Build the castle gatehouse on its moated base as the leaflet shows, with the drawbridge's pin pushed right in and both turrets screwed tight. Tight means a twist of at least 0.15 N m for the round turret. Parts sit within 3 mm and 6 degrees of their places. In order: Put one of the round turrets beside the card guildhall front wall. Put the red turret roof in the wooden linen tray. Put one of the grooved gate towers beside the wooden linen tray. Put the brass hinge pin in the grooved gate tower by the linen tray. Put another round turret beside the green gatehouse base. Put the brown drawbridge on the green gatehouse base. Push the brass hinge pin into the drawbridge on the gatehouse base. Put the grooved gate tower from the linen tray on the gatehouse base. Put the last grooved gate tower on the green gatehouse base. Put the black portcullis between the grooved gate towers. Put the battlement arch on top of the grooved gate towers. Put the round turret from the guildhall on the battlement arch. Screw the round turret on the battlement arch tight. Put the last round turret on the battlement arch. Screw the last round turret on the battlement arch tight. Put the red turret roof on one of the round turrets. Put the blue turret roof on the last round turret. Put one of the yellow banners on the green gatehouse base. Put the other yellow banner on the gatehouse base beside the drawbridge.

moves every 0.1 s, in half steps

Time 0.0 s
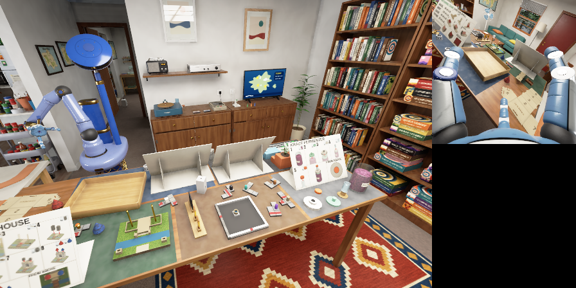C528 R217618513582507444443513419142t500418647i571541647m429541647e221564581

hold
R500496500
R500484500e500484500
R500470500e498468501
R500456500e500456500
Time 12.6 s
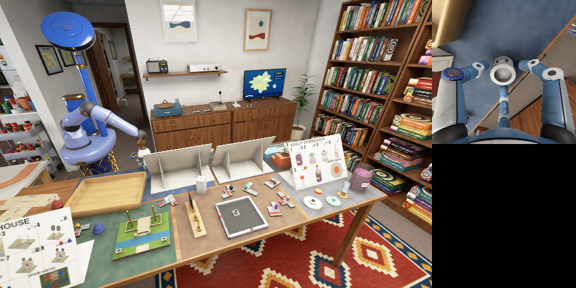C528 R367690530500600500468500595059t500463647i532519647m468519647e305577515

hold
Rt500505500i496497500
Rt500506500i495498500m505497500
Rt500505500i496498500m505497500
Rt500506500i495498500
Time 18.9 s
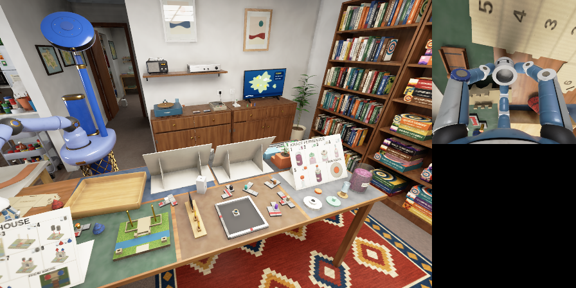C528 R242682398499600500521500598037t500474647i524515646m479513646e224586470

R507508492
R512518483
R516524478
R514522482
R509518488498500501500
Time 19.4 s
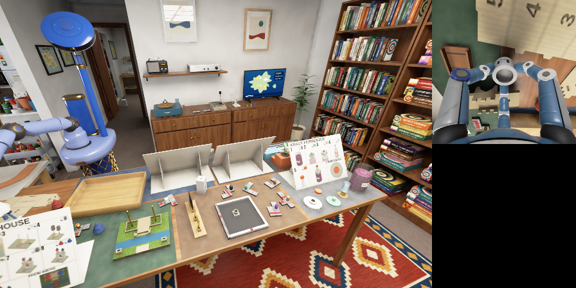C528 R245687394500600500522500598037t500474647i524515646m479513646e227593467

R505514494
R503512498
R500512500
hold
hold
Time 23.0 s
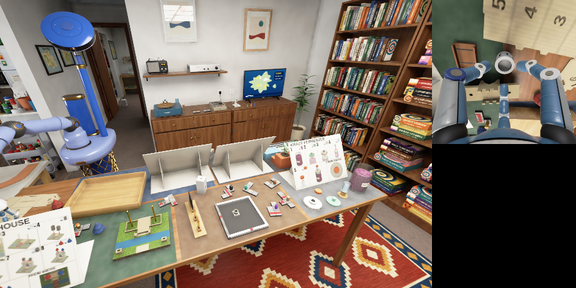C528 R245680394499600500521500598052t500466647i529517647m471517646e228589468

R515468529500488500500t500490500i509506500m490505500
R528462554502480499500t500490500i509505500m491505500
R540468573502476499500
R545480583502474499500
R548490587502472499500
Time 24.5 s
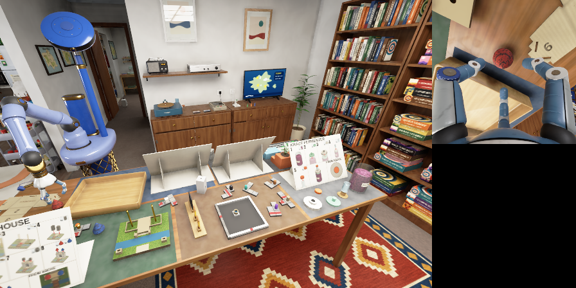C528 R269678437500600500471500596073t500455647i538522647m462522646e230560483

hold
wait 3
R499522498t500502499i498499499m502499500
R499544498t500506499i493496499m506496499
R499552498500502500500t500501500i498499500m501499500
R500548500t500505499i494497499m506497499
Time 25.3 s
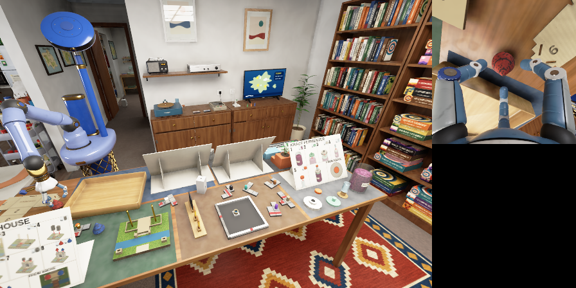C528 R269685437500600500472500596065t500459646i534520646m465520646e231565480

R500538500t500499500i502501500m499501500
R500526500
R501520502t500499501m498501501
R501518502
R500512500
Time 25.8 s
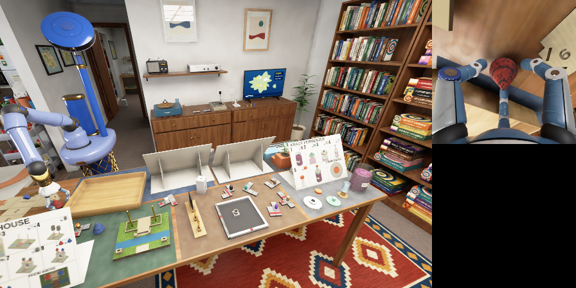C528 R269693437500600500472500596067t500459647i536521646m464521647e233569477

hold
hold
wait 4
Rt500506500i496498501m505497500
hold
Rt500506500
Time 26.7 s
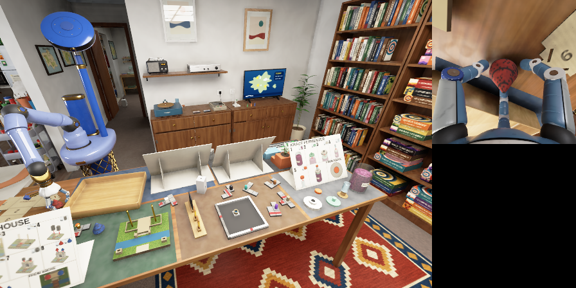C528 R269693437500600500472500596060t500463647i534519647m467519647e233569477

Rt500506500i495497500m505497500
Rt500506500i495497500m505497500
Rt500506500i495497500m505497500
Rt500501500i499500500m505497500
Rm502499500
Rt500505498i494496498m504498498
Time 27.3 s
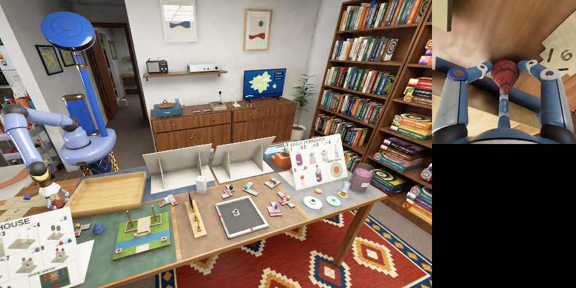C528 R269693437500600500472500596049t500469647i530518647m473515647e233569477

Rt500509497i489493496m508496497
Rt500512496i486491495m511494495
hold
Rt500510497m511494496
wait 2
R500490500
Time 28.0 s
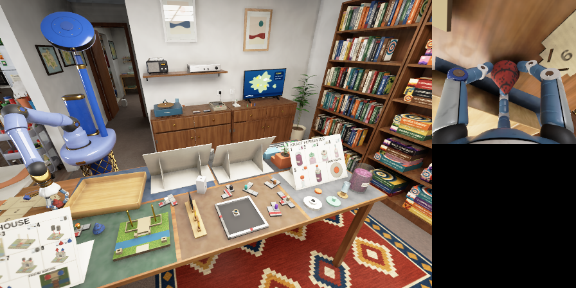C528 R269693437500600500472500596046t500470646i529517647m474515646e233569477

R500478500
R498462501
R498448501
R500440500
R502438499
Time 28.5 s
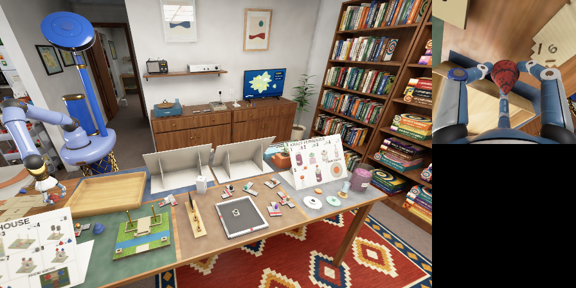C528 R269681437500600499472500596046t500470646i529517647m474515646e231563481

R502448499
R500462500
R500480500
hold
hold
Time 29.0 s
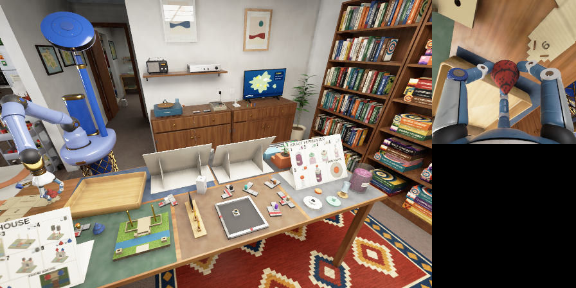C528 R269674437500600500472500596046t500470646i529517647m474515646e229559485

hold
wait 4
B500502500
B500508500
B500516501
B499525501
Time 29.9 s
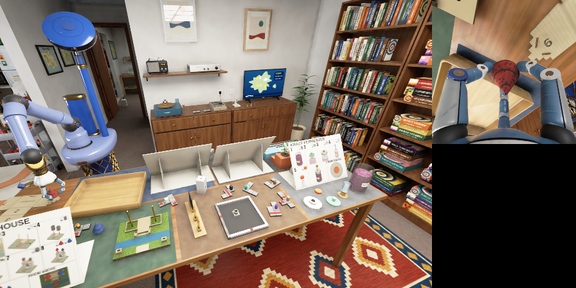C528 R272675438500600500472500596046t500470646i529517647m474515646e233559486

B498533502
B498540502
B498546502
B498550502
B498553503
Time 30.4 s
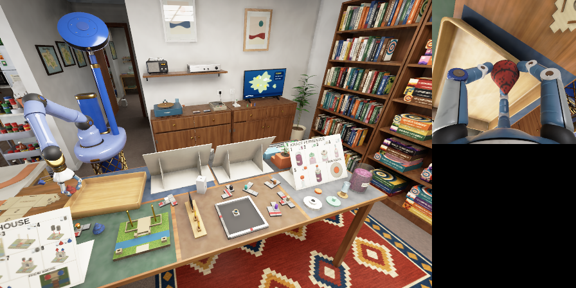C528 R293675446500600500471500596046t500470646i529517647m474515646e253559493

B498554503
B498554502
B497552502
B498548502
B498543502
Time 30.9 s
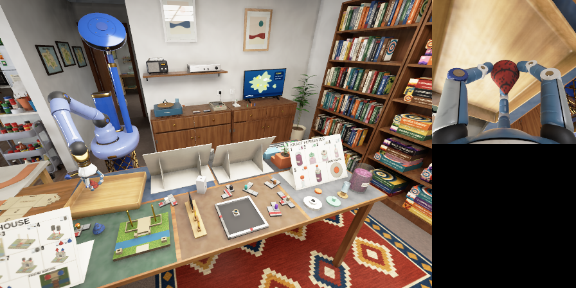C528 R318674456500600500470500596046t500470646i529517647m474515646e279559503

Ri488491496 B498538503
R529510495 B499531502
B500522501
B499511500
hold
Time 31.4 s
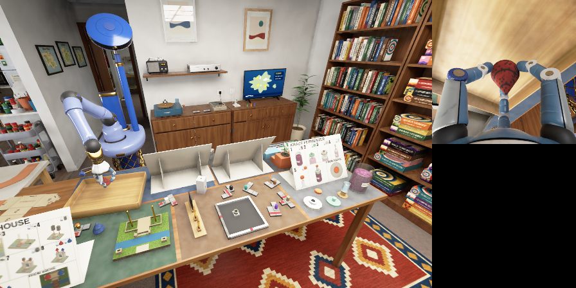C528 R333674462500600500470500595046t500470647i529517647m474515646e295560507

hold
hold
B500500500
hold
hold
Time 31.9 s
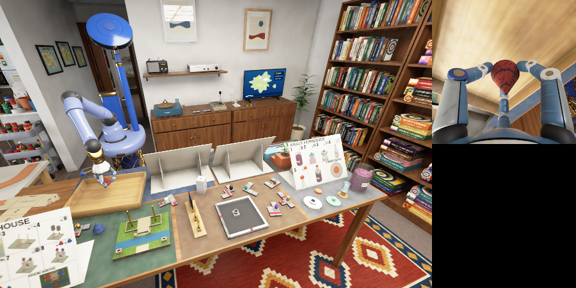C528 R333674462500600500470500595046t500470647i529517647m474515646e295560507

hold
hold
hold
R506504498
R508506497
R505506496
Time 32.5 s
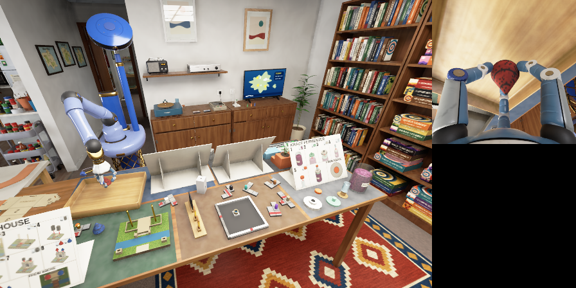C528 R333674462500600500470500595046t500470647i529517647m474515646e295560507

hold
hold
hold
R520506487500514500500
R539510475500532500500
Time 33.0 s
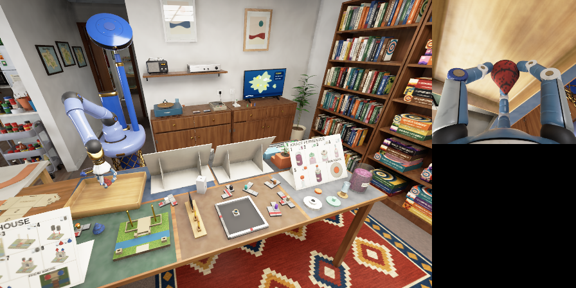C528 R335675460500600500476500597046t500470647i529517647m474515646e296561506

R564514462500550503500
R578514451500564503500
R583514447498570501500
R583516447498572501500
R581520449497572502500m509493497
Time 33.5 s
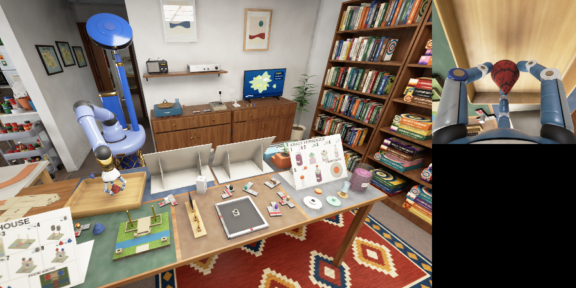C528 R355678448499600502534498594046t500470647i529517647m474515646e312572500

R580526450497570502500
R563534460498558501500
R542538473498542501500
R524526485497522500500
R511512492497508500500
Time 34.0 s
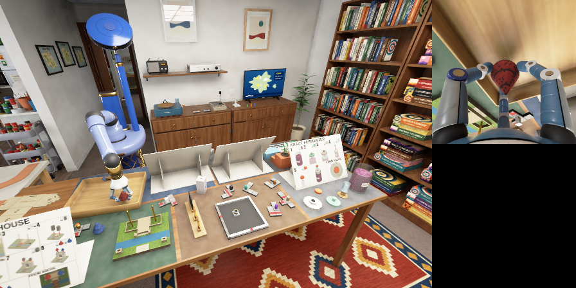C528 R366684442499600503567499574046t500470647i529517647m474515646e326587497

hold
hold
hold
hold
hold
R503504498
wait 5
R504504495
Rm510495497
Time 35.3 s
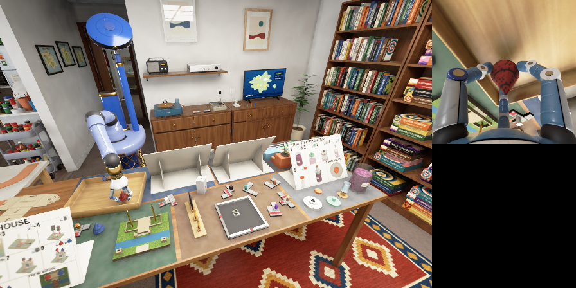C528 R366684441499600502568499573046t500470647i529517647m474515646e326587497

hold
hold
R505516496
R505528496
R503534498
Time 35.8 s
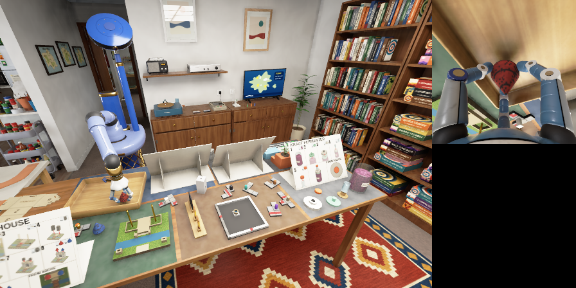C528 R366687441499600502568499573046t500470647i529517647m474515646e326588496

R502530496499500498500
R503524498
R505518496
R505514496
R504512495
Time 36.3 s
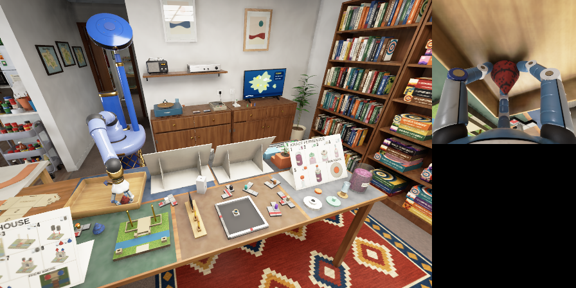C528 R366692441500600502568499573046t500470647i529517647m474515646e326591496

R502510496
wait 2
Rt500505499i494496499m505497499
Rt500499500i499500500m501500500
Ri501500500m499500500
Rt500498500i501501500m499501500
Rt500498500i502501500m498501500
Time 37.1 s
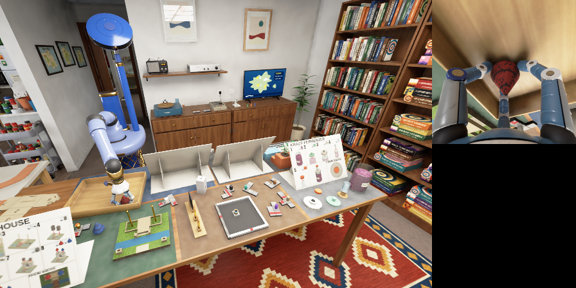C528 R366693441500600502568499573050t500468647i531518647m473516647e326591496

Rt500497500i502501500m498502500
Rt500493500i506503500m493504500
Ri504502500
Rt500495500i502501500
hold
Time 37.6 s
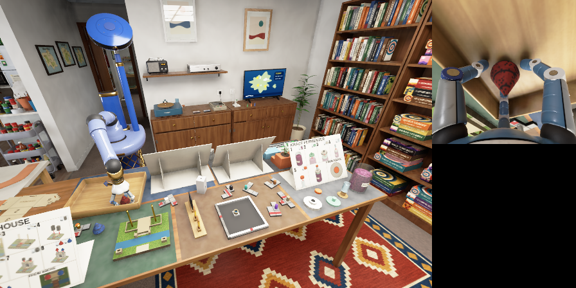C528 R366693441500600501568499573064t500461647i535520647m466520647e326591496

hold
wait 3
R505496496
R505480496
R503468498
R503464498
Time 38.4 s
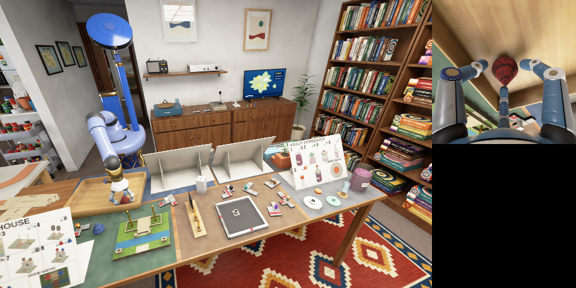C528 R366687441500600501568499573064t500460647i535520647m465520647e326589496

R503466498
R504466495
R504466495
R502464496
R503474498
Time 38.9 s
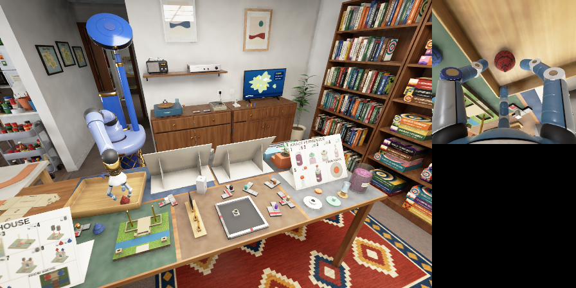C528 R366677441500600501568499573064t500460647i535520647m465520647e325583498

hold
hold
R505504496
hold
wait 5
R499484506
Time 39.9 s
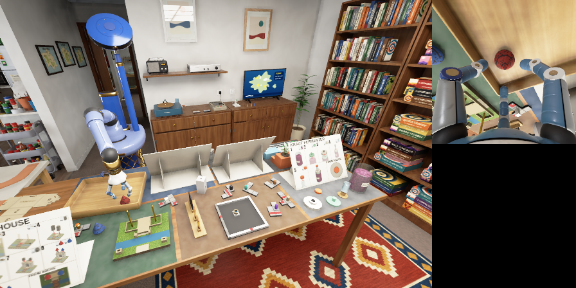C528 R366677441500600501568499574064t500460647i535520647m465520647e325582498

R496464515
R493438528
R491424537
R485424546
R482434556
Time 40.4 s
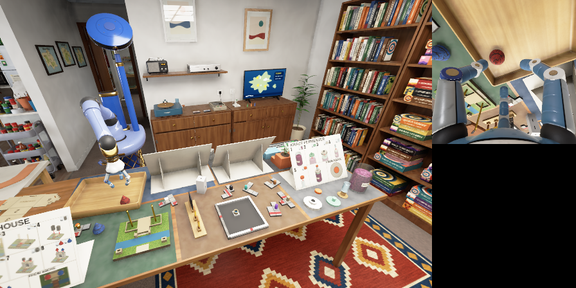C528 R363661450500600501568500574064t500460647i535520647m465520647e320566506

R479452571
R474466582
R472474589503502500500
R472478592
R471480595
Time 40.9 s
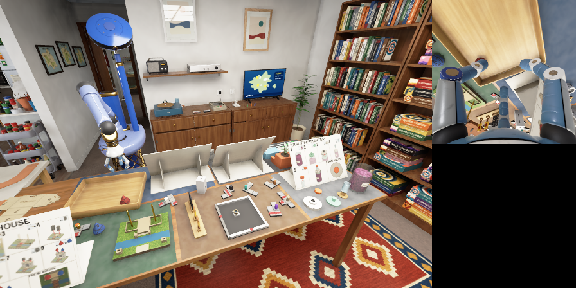C528 R356651471500600500568500573064t500460647i535520647m465520647e312548521

R472482592
R477486572
R484490552
R493498528
hold
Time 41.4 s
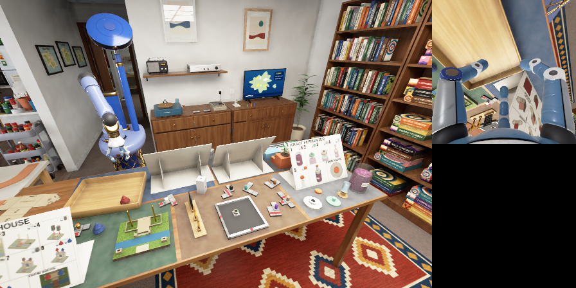C528 R349647488500600501568500573064t500460647i535520647m465520647e308538535

hold
hold
hold
B499503500
B499509500
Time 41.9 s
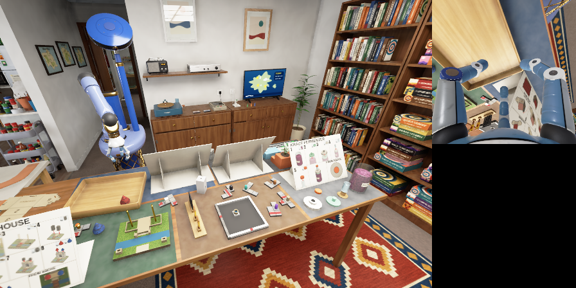C528 R350647489499600501568499573064t500460647i535520647m465520647e308539535

B498516500
B497522500
B495527500
R504502499 B495532500
B494538500
